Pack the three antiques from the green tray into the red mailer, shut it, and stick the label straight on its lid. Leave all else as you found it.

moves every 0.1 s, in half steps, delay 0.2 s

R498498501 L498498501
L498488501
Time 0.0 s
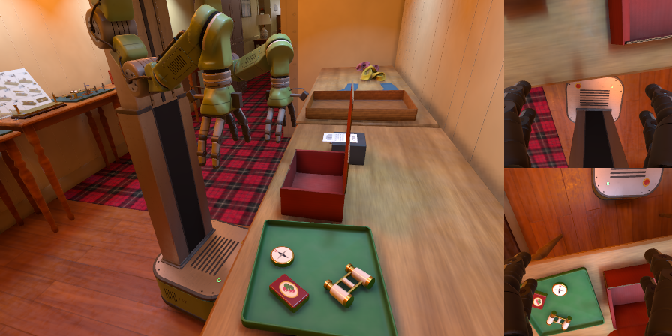C528 R480565399500600500546500589126t518426647i518574647m482574647r482426647e425528446 L519584470500600500454500411126t518574647i518426647m482426647r482574647e473537529

L498470501
L498458501
L498456501
L498468501
L498484501
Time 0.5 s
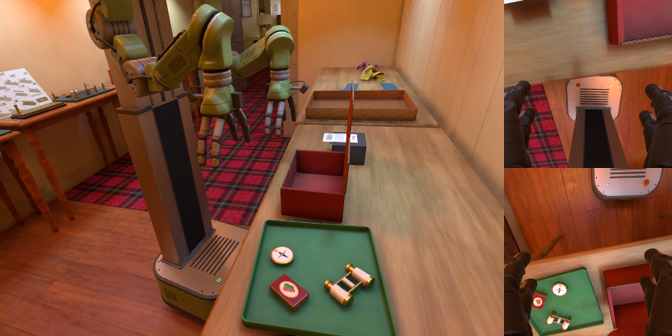C528 R480565399500600500546500589126t518426647i518574647m482574647r482426647e425528446 L519576470500600500454500411126t518574647i518426647m482426647r482574647e473534528

L498496501
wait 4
L497498503
hold
L498498504
hold
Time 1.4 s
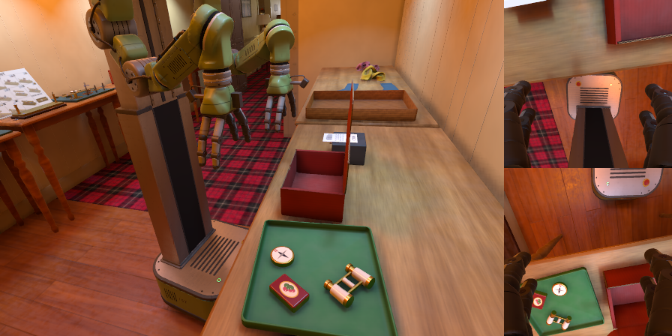C528 R480565399500600500546500589126t518426647i518574647m482574647r482426647e425528446 L519574470500600500454500411126t518574647i518426647m482426647r482574647e474533528

hold
hold
hold
Re503514497 Le500498500
hold
hold
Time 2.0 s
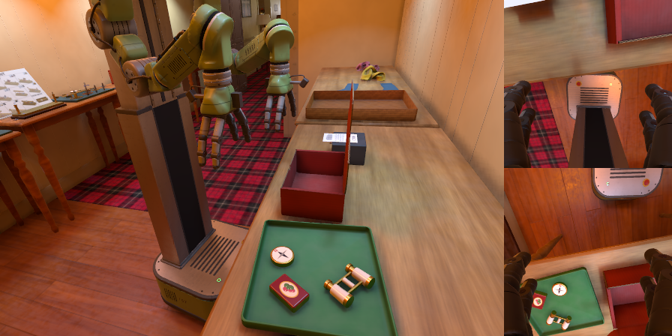C528 R480565399500600500546500589126t518426647i518574647m482574647r482426647e425529446 L519574470500600500454500411126t518574647i518426647m482426647r482574647e473533528

hold
hold
B500498501
B502489506
L497500500 B504477513
B506464520
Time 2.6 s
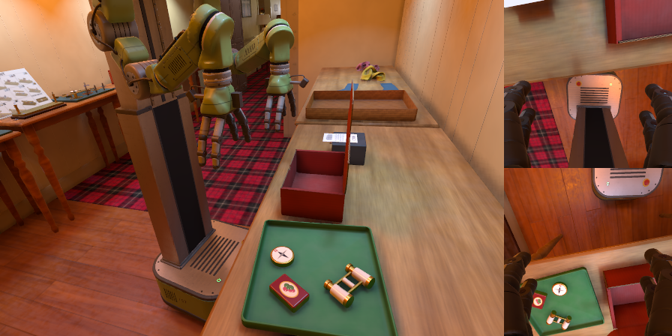C528 R480565399500600500545500589126t518426647i518574647m482574647r482426647e425530444 L519574470500600500455500411126t518574647i518426647m482426647r482574647e473533527

B508455524
B509449527
B510446529
B509448529
B509453526
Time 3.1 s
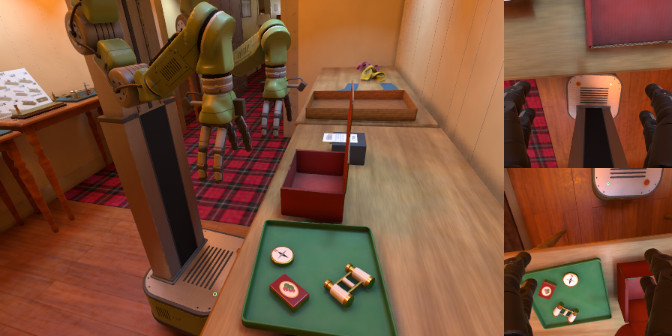C528 R482565379500600500537500593126t518426647i518574647m482574647r482426647e424530421 L514574454500600500463500407126t518574647i518426647m482426647r482574647e464533507

B507461522
B505471516
B502484509
hold
hold
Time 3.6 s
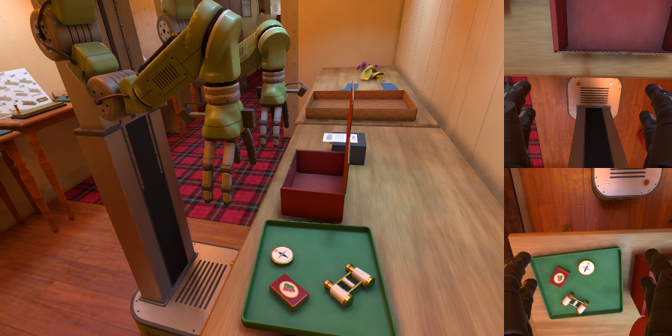C528 R486566365500600501530500595126t518426647i518574647m482574647r482426647e424529402 L512574442500600501470500405126t518574647i518426647m482426647r482574647e457533492

hold
hold
hold
hold
hold
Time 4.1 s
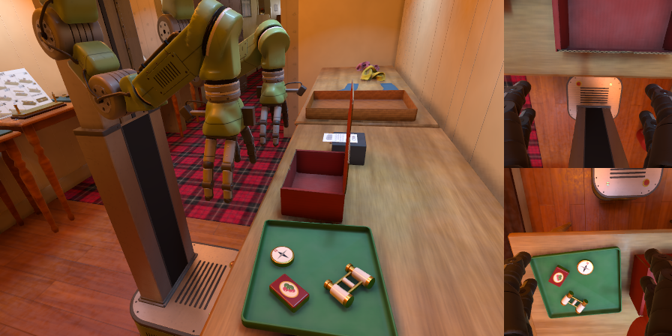C528 R486565366500600500530500595126t518426647i518574647m482574647r482426647e424530402 L512574443500600500470500405126t518574647i518426647m482426647r482574647e457533492

hold
hold
hold
E506499
E525497
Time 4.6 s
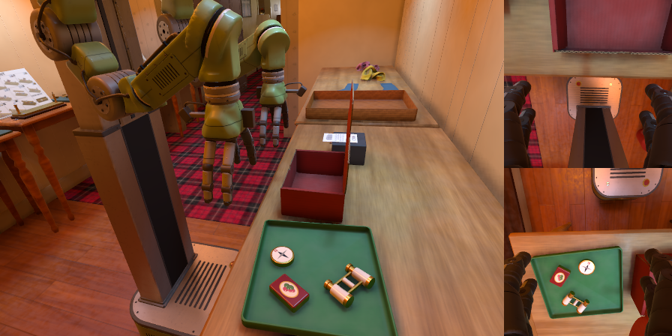C528 R486565366500600500530500595126t518426647i518574647m482574647r482426647e424530402 L512574443500600500470500405126t518574647i518426647m482426647r482574647e457533492

E546495
E555495
E543496
hold
hold
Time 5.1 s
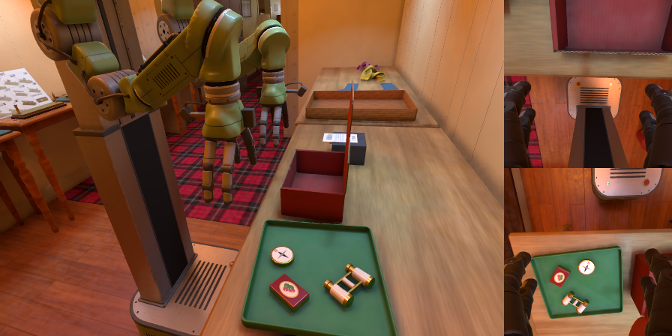C528 R486565366500600500530500595126t518426647i518574647m482574647r482426647e424530402 L512574442500600500470500405126t518574647i518426647m482426647r482574647e457533492

hold
hold
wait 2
R502504499500498500500t500502500i500498500m500498500r500502500 L509496514499492503500t500498500i500502500m500502500r500498500
R508510498t500508500i500492500m500492500r500508500 L522494531497482505500t500492500i500508500m500508500r500492500
R513516496500496500500t500512500i500488500m500488500r500512500e509506495 L536492547496470508500t500488500i500512500m500512500r500488500
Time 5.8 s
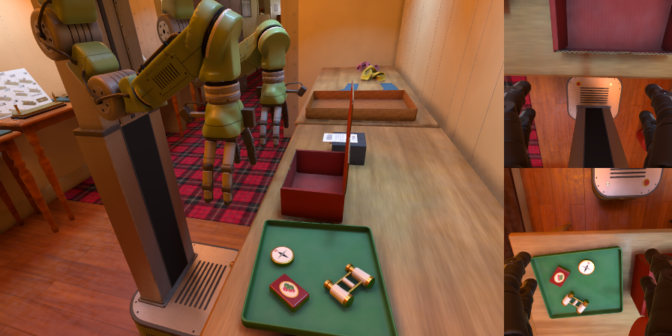C528 R486565366500600500530500595126t518426647i518574647m482574647r482426647e424530402 L513574443500600500471500404126t518574647i518426647m482426647r482574647e458533492

R517522495500494500500t500511500i500489500m500489500r500511500e511502495 L545490557495462510500t500489500i500511500m500511500r500489500
R519524494499494498500t500508500i500489500m500489500r500511500e511502495 L549490564493460513500t500492500i500511500m500511500r500489500
R518524492499494498500t500505500i500489500m500489500r500511500 L549490564493460513500t500494500i500511500m500511500r500489500
R518522492500494500500t500505500i500489500m500489500r500511500 L551488562495460510500t500495500i500511500m500511500r500489500
R518522492500494500500t500506500i500489500m500489500r500511500 L551486557497460509500t500495500i500511500m500511500r500489500
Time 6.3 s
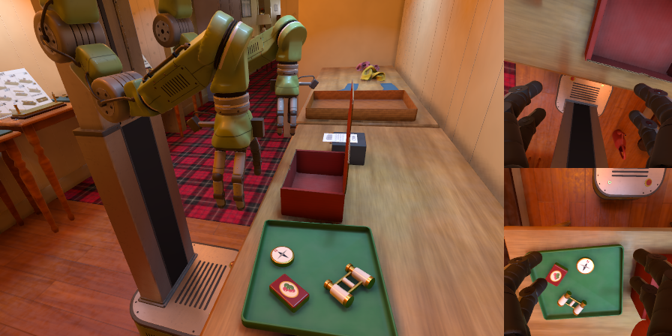C528 R491571364500600500525500597100t518441647i518557647m482557647r482443647e427531400 L524572457491599493502493400100t518559647i518442647m482442647r482558647e463530493

R519524494499494498500t500507500i500489500m500489500r500511500 L555486554495458512500t500493500i500511500m500511500r500489500
R518524492497494499500t500508500i500489500m500489500r500511500 L555486548495458512500t500492500i500511500m500511500r500489500
R518524492497494499500t500509500i500489500m500489500r500511500 L544488534495460510500t500491500i500511500m500511500r500489500
R518524492500494500500t500509500i500495500m500495500r500505500 L532492523495460510500t500491500i500512500m500512500r500488500
R517522493500494500500t500509500i500495500m500495500r500505500 L526492517495460510500t500491500i500512500m500512500r500488500
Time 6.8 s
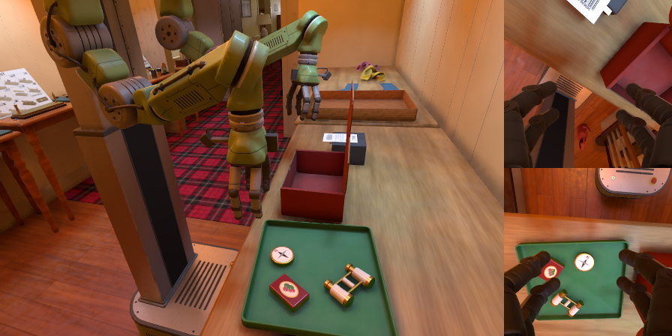C528 R496578361500600500520500598073t518452647i518540647m482540647r482460647e432534398 L538569470484597483540491409073t518548647i518459647m482459647r482541647e475527494

R518522492499494498500t500509500 L526492515495460510500t500491500i500512500m500512500r500488500
R518524492499494498500t500504499i500491498m500491498r500509498 L528490514495460510500t500489500i500511500m500511500r500489500
R518524492500494500500t500514497i500477494m500477494r500523494 L528492514495460512500t500488500i500506500m500506500r500494500
R518522492500494500500t500504499i500497499m500497499r500503499 L529490514493460511500t500487500i500504500m500504500r500496500
R519524494499494498500t500499501i500508502m500508502r500492502 L529492512493458511500t500496499i500508498m500508498r500492498
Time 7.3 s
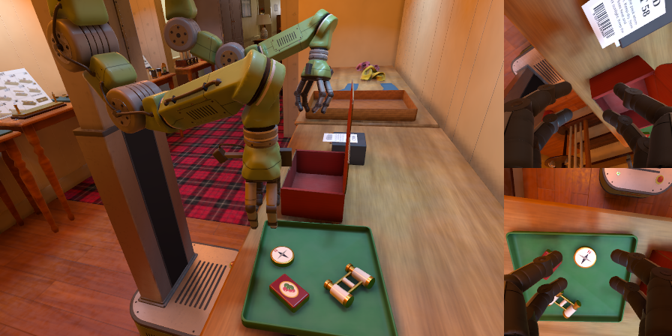C528 R502585359500600500514500599050t518464646i518530646m482530646r482470646e436536396 L546567474483594472572492431041t518533647i518476647m482476647r482524647e483525497

R519524494499494498500i500513503m500513503r500487503 L529490512495458510500t500486495i500523491m500523491r500477491
R517522493499494498500 L528490510495462510500t500498500i500501500m500501500r500499500
R513516494499496498500t500499500 L523492507494468508500t500490498i500508497m500508497r500492497
R509512495500496500500 L514494506496476508500t500503502i500488504m500488504r500512504
L508496504
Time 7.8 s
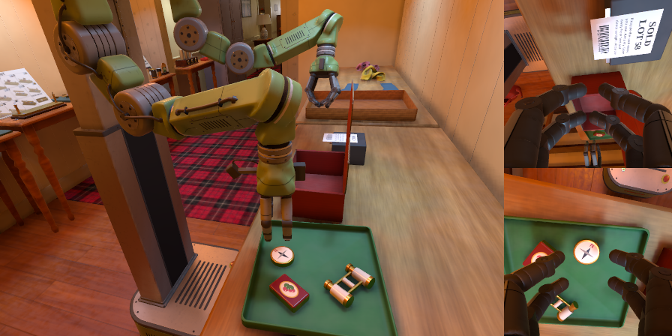C528 R507591357500600500509500600052t518466647i518533647m482533647r482467647e440537394 L555565477486591460593498462014t518519645i518489644m482489644r482511644e489527500

R499502498 L500498500500496500500
L496498499
hold
L498498501
hold
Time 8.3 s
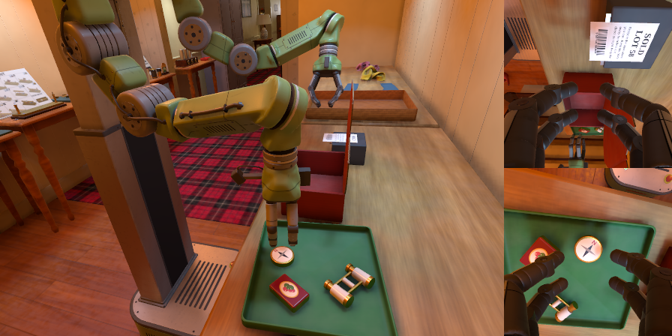C528 R509593357500600500507500600052t518466647i518534647m482534647r482466647e441537393 L556564477487590458596500470025t518521646i518480646m482480646r482520646e490528500

R498498501
R496498501
hold
hold
R498498501
hold
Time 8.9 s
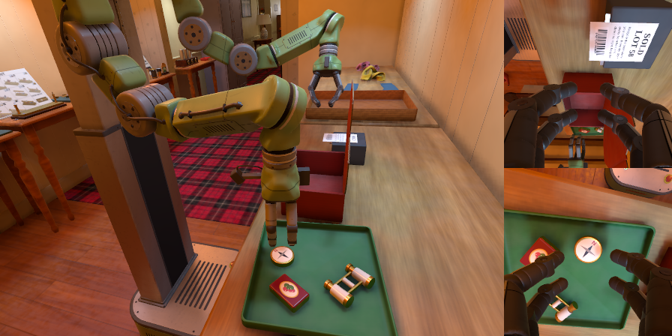C528 R508592357500600500507500600052t518466647i518534647m482534647r482466647e441537393 L557564477487590458595500470025t518521646i518480646m482480646r482520646e490528500

R499508503500496500500
R497526505500488500500
R498546507499482498500
R497564505499484498500
R497564503500490500500
R499550503
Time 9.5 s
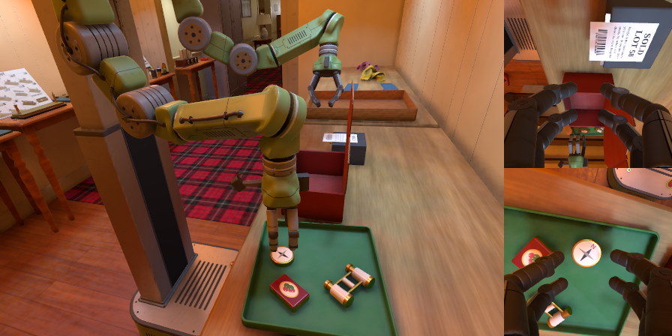C528 R508600358500600500498500600052t518466647i518534647m482534647r482466647e440539394 L557564477487590458595500470025t518521646i518480646m482480646r482520646e490528500

R498536501499498498500
R498526501
R498514501
hold
Ri500501500m500501500r500499500
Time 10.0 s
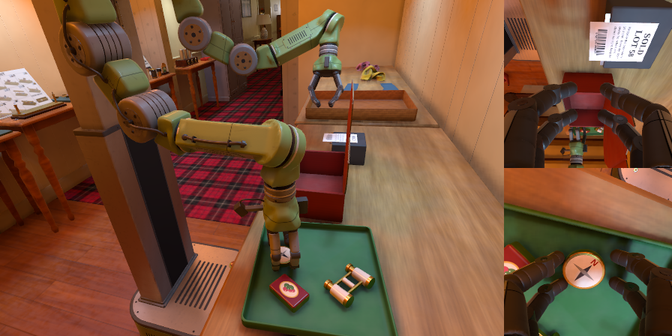C528 R508611358500600500494500600052t518466647i518534647m482534647r482466647e440540394 L557564477487590458595500470025t518521646i518480646m482480646r482520646e490528500

hold
hold
Rt500505500i500496500m500496500r500505500
hold
R496502499t500505500
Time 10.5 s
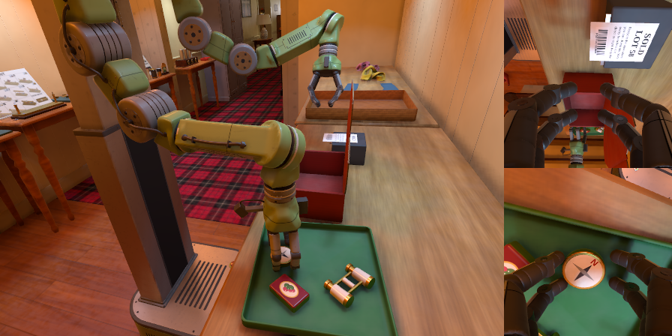C528 R508611358500600500494500600052t518466647i518534646m482534646r482466646e440540394 L556564477487590458595500470025t518521646i518480646m482480646r482520646e490528500

Rt500505500i500496500m500495500r500505500
Rt500505500i500496500r500505500
Rt500505500i500496500m500495500r500505500
Rt500506499i500496500m500495500r500505500
Ri500496500r500505500
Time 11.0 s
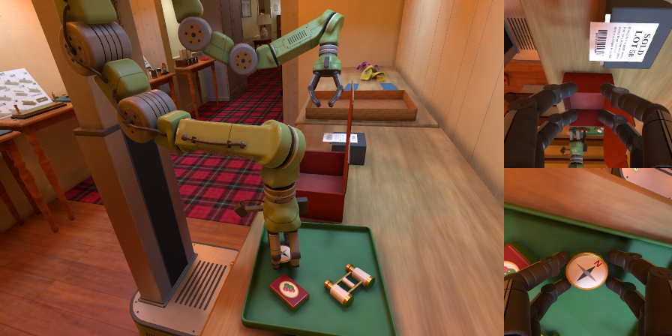C528 R508611358500600500494500600041t518473647i518529646m482528646r482472646e440540394 L557564477487590458595500470025t518521646i518480646m482480646r482520646e490528500

Rt500501500i500496500m500501500r500505500
R498504501t500501500i500499500m500499500r500501500
Rt500505499i500494499m500493499r500506499
Rt500509497i500489497m500487497r500511497
Rt500510497i500487497m500485496r500514496
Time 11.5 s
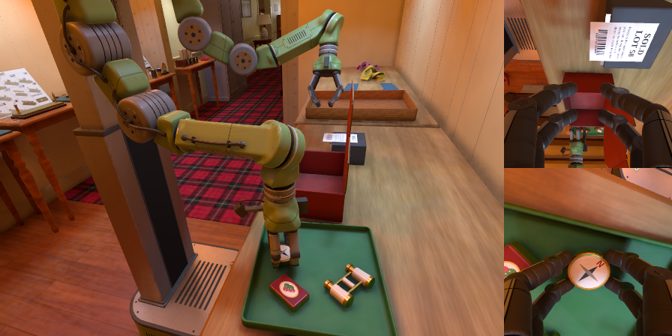C528 R508611358501600500494500600035t518476647i518527646m482527647r482475647e440540394 L556564477487590458595500470025t518521646i518480646m482480646r482520646e490528500

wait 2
R496488501i500488497
R496468501
R499432498
R501404504500498500500
R510394524500490500500
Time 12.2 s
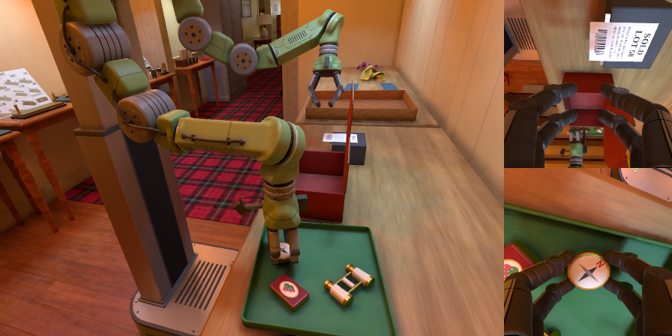C528 R508607358500600500494500600032t519478646i518525646m482525646r482477646e439539394 L557564477487590458595500470025t518521646i518480646m482480646r482520646e490528500

R522406550501478502500
R536442581501464502500
R547478605501454502500
R552494614500448500500
R553496615502448499500
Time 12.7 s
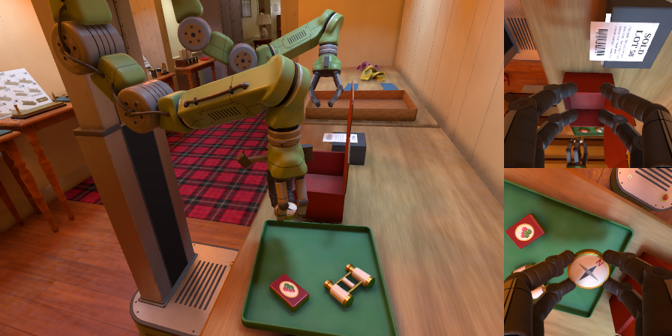C528 R514586371500600499474501597031t519478646i518525646m482525646r482477646e443535397 L556564477487590458595500470025t518521646i518480646m482480646r482520646e490528500

R553498615502448499500
R553498615502448499500
R551498616502448499500
R551498616502448499500
R553498615502448499500
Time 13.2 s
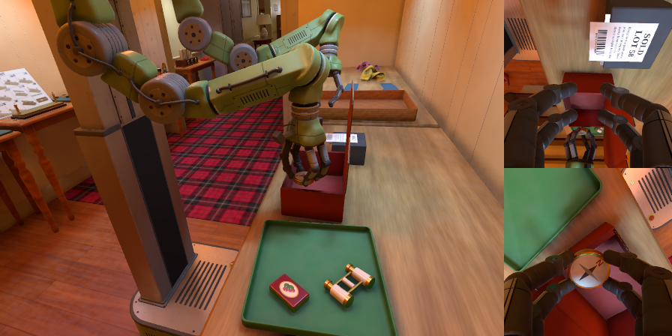C528 R529585402499600499433500574031t519478646i518525646m482525646r482477646e454532404 L557564477487590458595500470025t518521646i518480646m482480646r482520646e490528500

R552500612502448499500
R546518601502454499500
R536540583501462497500
R519568548503478497500
R505586517503492497500
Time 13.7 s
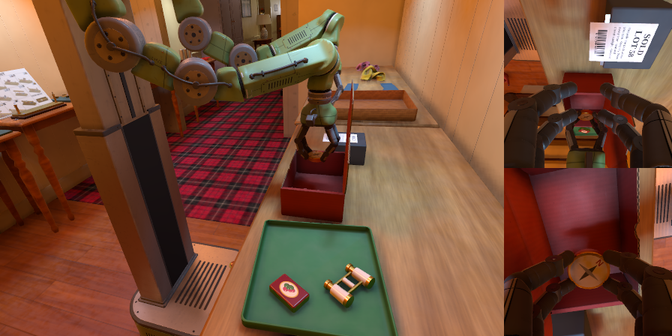C528 R541587428498600499408499540031t519478646i518525646m482525646r482477646e466527413 L557564478487590458595500470025t518521646i518480646m482480646r482520646e490528500

R498584501
R499568496
R499546496
R497528499
hold
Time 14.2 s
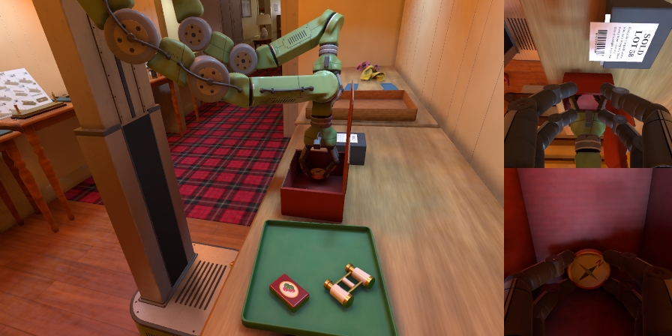C528 R544609435499600500405499530031t519478646i518525646m482525646r482477646e472527417 L557564477487590458595500470025t518521646i518480646m482480646r482520646e490528500

hold
hold
hold
R497504497t500504499i500494499m500494499r500506499
Rt500499500i500499500m500499500r500501500
Ri500501500m500501500r500499500
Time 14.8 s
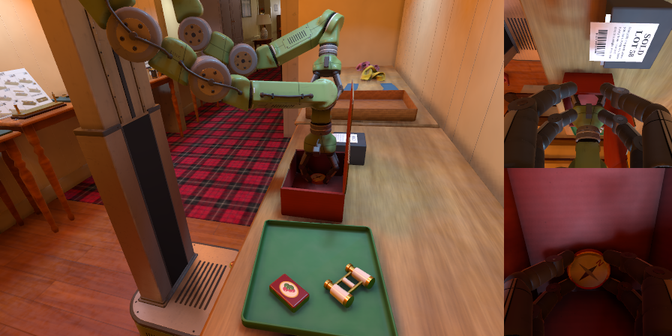C528 R545611435500600500405500530032t519478646i518525646m482525646r482477646e472527417 L557564477487590458595500470025t518521646i518480646m482480646r482520646e490528500

Rt500498500i500501500m500501500r500498500
Rt500498500i500502500m500502500r500498500
Rt500497500i500502500m500502500r500497500
Rt500490500i500509500m500509500r500490500
Rt499486500i500517500m500517500r500482500
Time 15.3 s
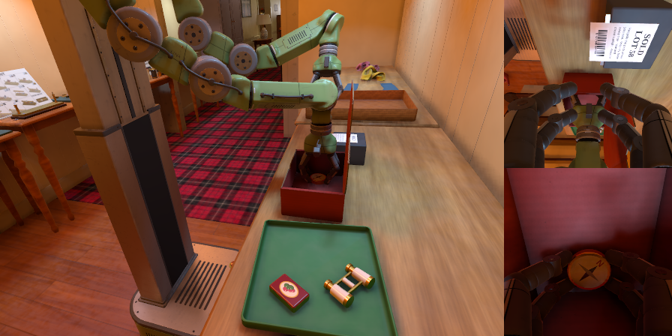C528 R545611435500600500405500530037t519474646i518528646m482528646r482475646e472527417 L557564478487590458595500470025t518521646i518480646m482480646r482520646e490528500

Rt499488500i500520500m500519500r500480500
Ri500517499m500517499r500483499
Rt500497500i500511499m500511499r500489499
hold
R497490499i500498501m500499501r500499501
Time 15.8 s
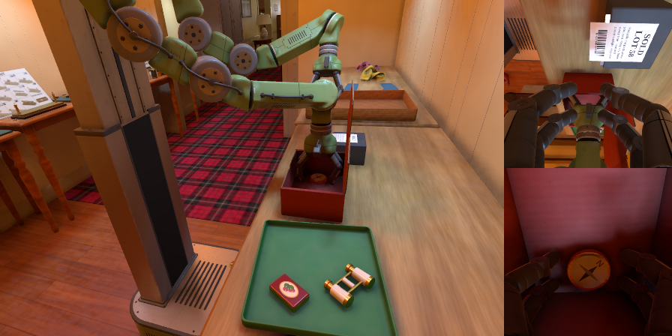C528 R544611435500600500405500530073t518460646i518549646m482549646r482453646e472527417 L557564478487590458595500470025t518521646i518480646m482480646r482520646e490528500

R497476499i500493501m500494501r500506501
R497446499m500493501
R497410499i500494500m500494500r500506500
R493396483500502500500i500499500m500499500r500501500
R482406457501506502500t500504500i500494500m500495500r500506500
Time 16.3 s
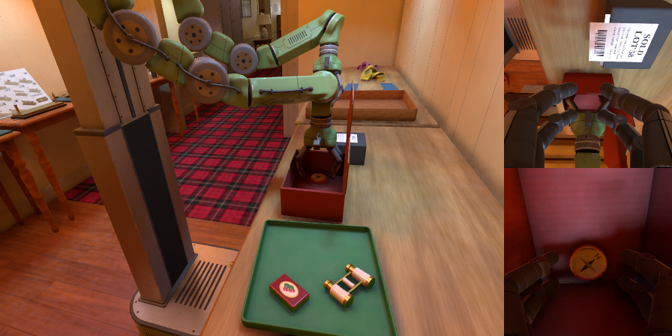C528 R544603435500600500405500530070t518459646i518545646m482545646r482456646e470528417 L557564477487590458595500470025t518521646i518480646m482480646r482520646e490528500

R473436427501512502500t500500501i500498500m500498500r500502500
R465470402501516502500t500499500m500498500
R460492385499518503500
R459498381498518501500
R459498381498518501500
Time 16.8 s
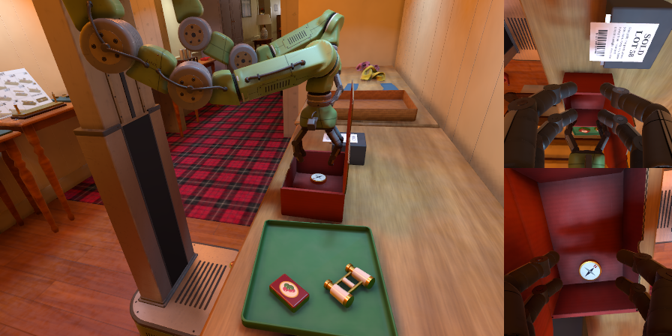C528 R537586415500600501409500541066t518459647i518541646m482542646r482459646e460530408 L557564477487590458595500470025t518521646i518480646m482480646r482520646e490528500

R457498382499518503500
R457498382499518503500
R459498381498518501500
R469500380498520501500
R481504378498522501500
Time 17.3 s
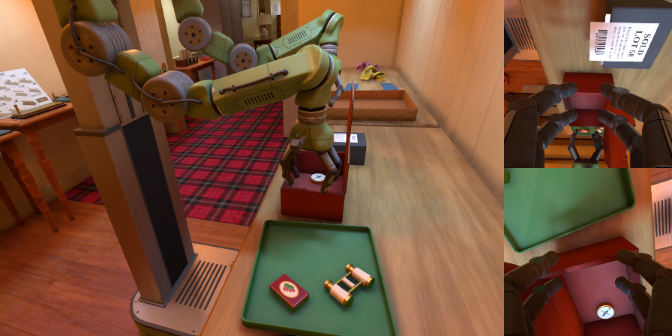C528 R527586383500600500417500556066t518459646i518541646m482542646r482459646e451532398 L557564477487590458595500470025t518521646i518480646m482480646r482520646e490528500

R503510382498526501500
R526514383498530501500
R543518388498532501500
R554520391497532499500
R550518405497528499500
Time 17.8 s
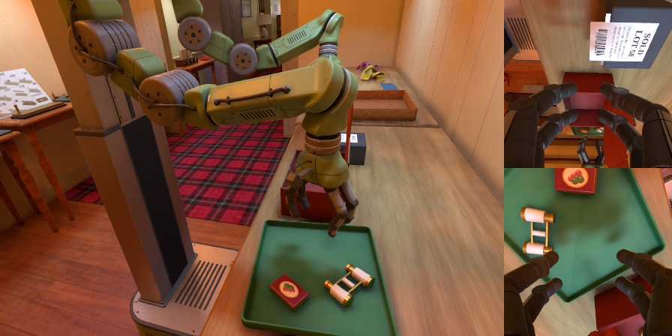C528 R530589352499600501433499574066t518459646i518541646m482542646r482459646e460528385 L557564477487590458595500470025t518521646i518480646m482480646r482520646e490528500

R538512427497522499500
R524506455499514498500
hold
hold
R499496503497500499500
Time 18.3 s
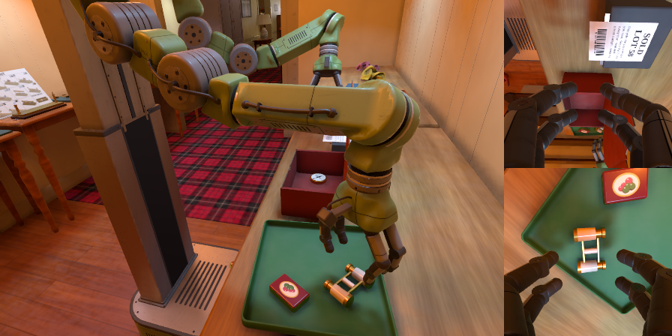C528 R539592335499600501447499585066t518459646i518541646m482542646r482459646e473519373 L557564477487590458595500470025t518521646i518480646m482480646r482520646e490528500

hold
R500500500499494498500t500494500i500506500m500505500r500494500
R498502501500482500500t500489500i500511500m500511500r500489500
R496504501500466500500t500484500i500516500m500515500r500484500
R496506501500450500500m500512500
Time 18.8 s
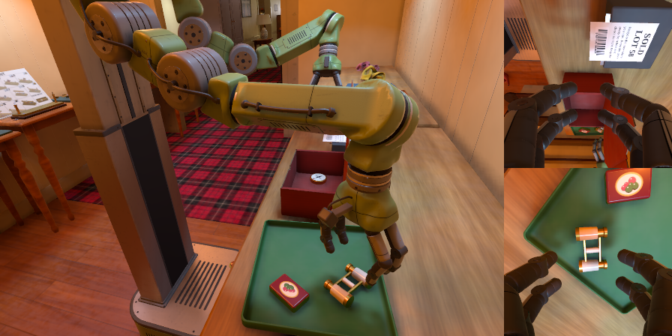C528 R539593335500600500444500583073t518456646i518544646m482544647r482456646e472520374 L557564477487590458595500470025t518521646i518480646m482480646r482520646e490528500

R494508502500440500500t500494500r500493500
R495506504499438498500
R495506504499440498500
R494508502498440501500
R494508502498440501500
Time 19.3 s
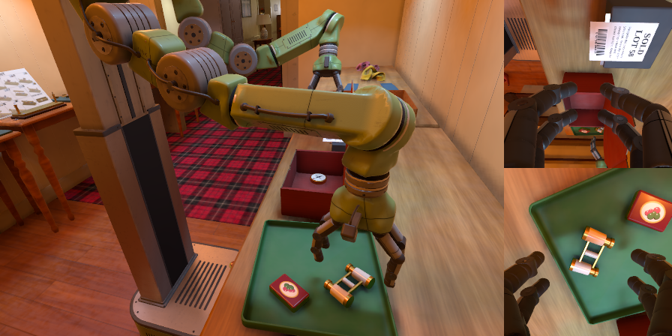C528 R538595335500600500411500546100t518442647i518558646m482558647r482442647e472520374 L557564477487590458595500470025t518521646i518480646m482480646r482520646e490528500

R494508502500440500500
R496506501500438500500
R496506501500438500500
R494508502500440500500
R494508502499440498500
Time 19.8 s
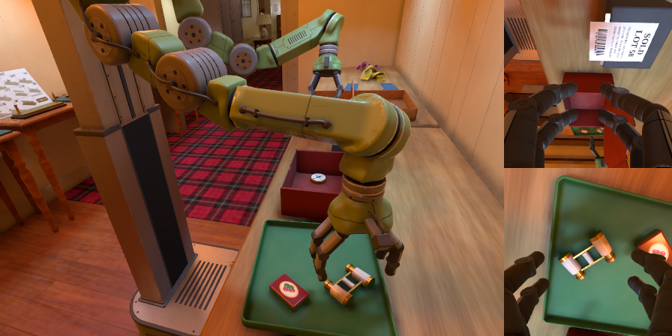C528 R537597335500600499401500485100t518442647i518558646m482558647r482442647e472520374 L557564477487590458595500470025t518521646i518480646m482480646r482520646e490528500

R496512501499444498500e503494497
R494520502500452500500e507492496
R496532501500468500500e511494495
R496544501500486500500
R498540501
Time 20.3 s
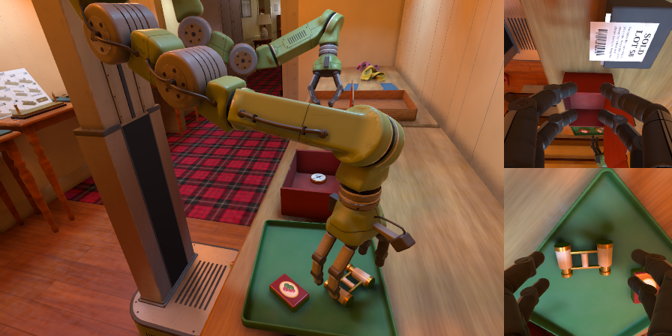C528 R537603336500600499418500442100t518442647i518558646m482558647r482442647e472519374 L556564477487590458595500470025t518521646i518480646m482480646r482520646e490528500

R498528501
R498514501
R496504501
hold
hold
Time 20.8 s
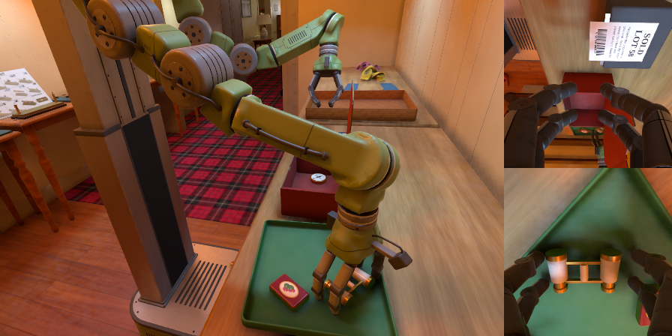C528 R537610335500600499419500441100t518442647i518558646m482558647r482442647e474518372 L557564477487590458595500470025t518521646i518480646m482480646r482520646e490528500

hold
Rt500507500i500494500m500495500r500505500
hold
Rt500505500i500494500m500495500r500505500
Rt500497500i500494500m500495500r500505500
Ri500494500m500495500r500505500
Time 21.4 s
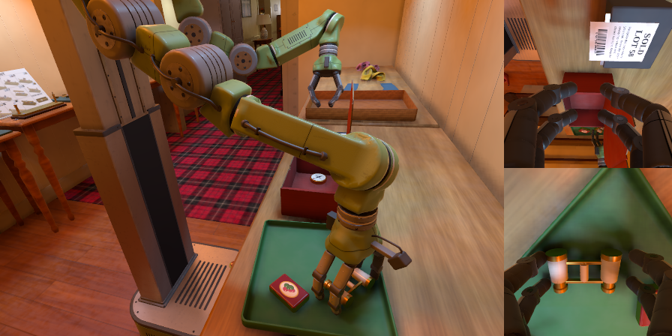C528 R537610335500600499419500441089t518448647i518553646m482554647r482446647e474518373 L557564477487590458595500470025t518521646i518480646m482480646r482520646e490528500

Ri500494500m500495500r500505500
Ri500494500m500495500r500505500
Ri500500501m500495500r500505500
Ri500501500m500495500r500501500
Rm500495500
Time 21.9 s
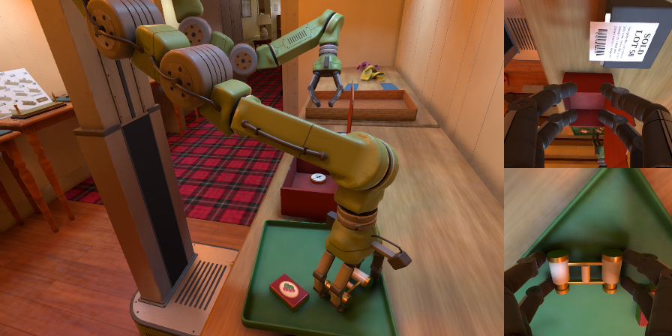C528 R537610335500600499419500441087t518444647i518547646m482547647r482451646e474518373 L557564477487590458595500470025t518521646i518480646m482480646r482520646e490528500

Rm500495500r500499500
Rt500505500i500499500m500499500r500502500
Rt500509500i500493500m500494500r500508500
Rt500512500i500488500m500489499r500514500
Rt500512500i500485499m500485498r500516499
Rm500485498
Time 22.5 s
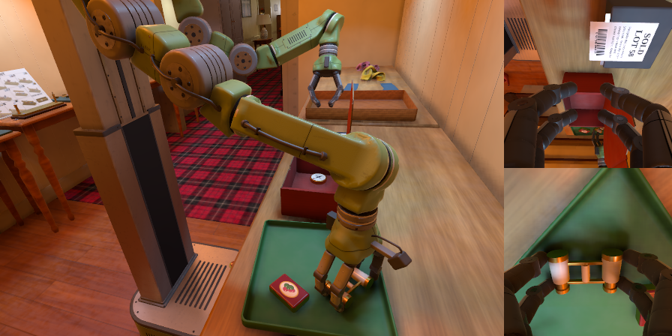C528 R537610335500600499419500441084t518448647i518547646m482543647r482452646e474518373 L557564477487590458595500470025t518521646i518480646m482480646r482520646e490528500

Ri500485499
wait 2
R498486501
R498466501
R498434501
R495408506
R486398523500508500500
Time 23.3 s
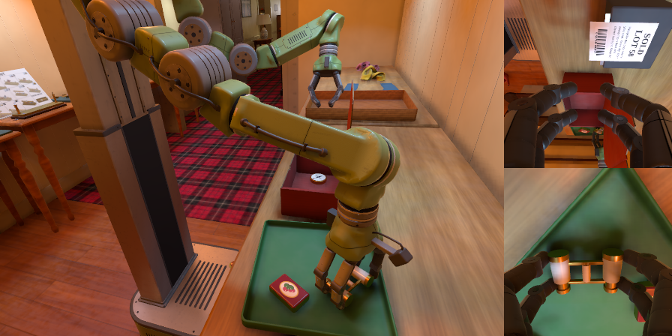C528 R537605335500600499419500441081t518449647i518546646m482542646r482454646e472519374 L557564477487590458595500470025t518521646i518480646m482480646r482520646e490528500

R475408546500516500500
R463442575503530501500
R453476597503542501500
R452496609503546501500
R458500614503546501500
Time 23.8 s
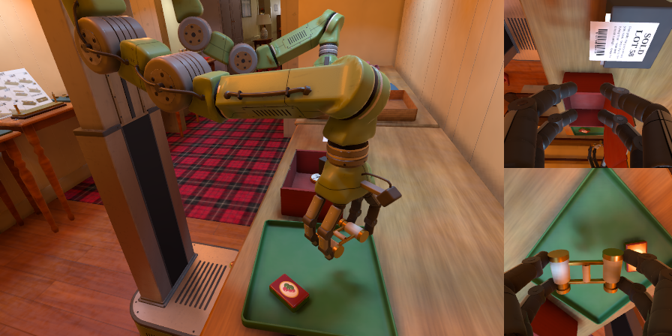C528 R531585347501600499411501455081t518449647i518546646m482542646r482454646e459524385 L556564477487590458595500470025t518521646i518480646m482480646r482520646e490528500

R476500617503542501500
R495500619503538501500
R516500617503534501500
R530500614501530502500
R535500613501528502500
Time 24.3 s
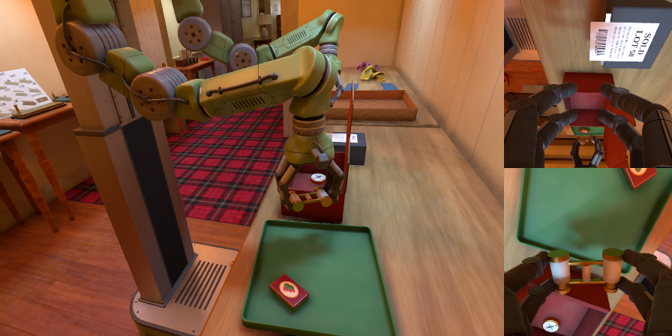C528 R525585378501600499400501492081t518449647i518546646m482542646r482454646e450530398 L556564477487590458595500470025t518521646i518480646m482480646r482520646e490528500

R538500614502528499500
R538498614502528499500
R536500608502526499500
R530520595502522499500
R524546576502518499500
